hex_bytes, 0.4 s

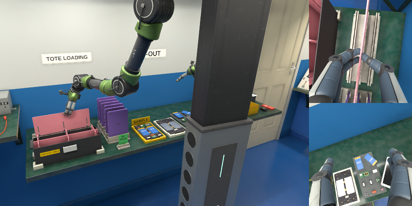R 252 424 1519, -20 76 62, 97 5 25, 126, tips 0 -75 146, 12 74 147, -12 74 147. L -511 565 1206, -33 90 -28, -50 8 86, 0, tips 0 8 144, 12 -6 146, -12 -6 146. Base. Camera 1542, 1 37 93, 100 -3 0

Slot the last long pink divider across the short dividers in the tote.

80080080080080080000080080080080080080080080080097757751482A7D881BFFF800800800800800800800800800800800800
